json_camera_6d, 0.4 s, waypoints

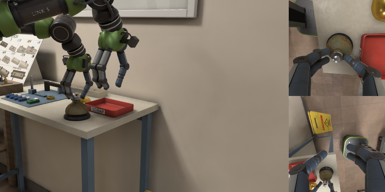R -91 -38 725, -8 98 18, -57 11 -81, 45, tips 0 -31 146, 12 30 146, -12 30 146. L -241 -3 944, -11 98 16, 65 -5 76, 32, tips 0 25 145, 12 -24 147, -12 -24 147. Base. Camera 1196, 4 -97 -24
{"right": {"position": [-0.091, -0.038, 0.725], "rotation": [0.816, 0.170, -0.553, -0.573, 0.107, -0.813], "gripper": 0.045, "thumb": [0.000, -0.031, 0.146], "index": [0.012, 0.030, 0.146], "middle": [-0.012, 0.030, 0.146]}, "left": {"position": [-0.241, -0.003, 0.944], "rotation": [-0.749, -0.189, 0.635, 0.653, -0.047, 0.756], "gripper": 0.032, "thumb": [0.000, 0.025, 0.145], "index": [0.012, -0.024, 0.147], "middle": [-0.012, -0.024, 0.147]}, "base": [0.000, 0.000, 0.000]}

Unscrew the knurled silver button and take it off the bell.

{"right": {"position": [-0.092, -0.038, 0.725], "rotation": [0.821, 0.159, -0.548, -0.566, 0.102, -0.818], "gripper": 0.045, "thumb": [0.000, -0.031, 0.145], "index": [0.012, 0.031, 0.146], "middle": [-0.012, 0.031, 0.146]}, "left": {"position": [-0.239, -0.003, 0.944], "rotation": [-0.390, -0.233, 0.891, 0.912, 0.035, 0.409], "gripper": 0.032, "thumb": [0.000, 0.023, 0.145], "index": [0.012, -0.024, 0.147], "middle": [-0.012, -0.024, 0.147]}, "base": [0.000, 0.000, 0.000]}
